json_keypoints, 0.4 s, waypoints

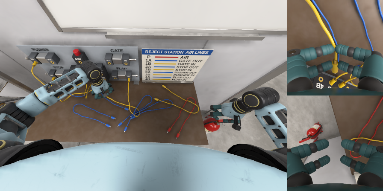R 288 -386 131, 0 0 -100, 29 96 0, 20, tips 19 -18 109, 19 18 109, -19 18 109, -19 -18 109. L 429 248 88, -2 3 -100, -58 81 3, 0, tips 19 7 107, 19 -8 107, -19 -11 107, -19 12 107. Base. Head 1 62. Camera 117 1 676, 47 1 -88, 2 -100 0
{"right": {"points": [288.1, -386.5, 251.1, 282.4, -405.1, 131.0, 293.9, -367.2, 131.1], "thumb": [18.6, -17.9, 109.1], "index": [18.6, 17.9, 108.9], "middle": [-18.6, 17.9, 108.9], "ring": [-18.6, -17.8, 109.0]}, "left": {"points": [431.7, 245.1, 208.2, 423.4, 256.5, 88.6, 435.0, 240.2, 88.0], "thumb": [18.7, 6.8, 107.3], "index": [18.6, -8.5, 107.5], "middle": [-18.6, -11.3, 106.8], "ring": [-18.6, 11.6, 106.6]}, "base": [0.0, 0.0, 0.000], "head": [0.022, 1.079]}

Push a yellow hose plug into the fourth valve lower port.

{"right": {"points": [288.1, -386.4, 250.9, 282.2, -405.5, 130.9, 293.9, -366.9, 130.9], "thumb": [18.6, -18.4, 108.6], "index": [18.6, 18.2, 109.1], "middle": [-18.6, 18.2, 109.1], "ring": [-18.6, -18.3, 109.1]}, "left": {"points": [473.3, 271.2, 185.0, 472.1, 289.1, 65.9, 473.2, 269.2, 64.6], "thumb": [18.9, -2.6, 99.5], "index": [18.6, 8.1, 93.1], "middle": [-18.6, 5.2, 93.6], "ring": [-18.6, -4.5, 93.5]}}
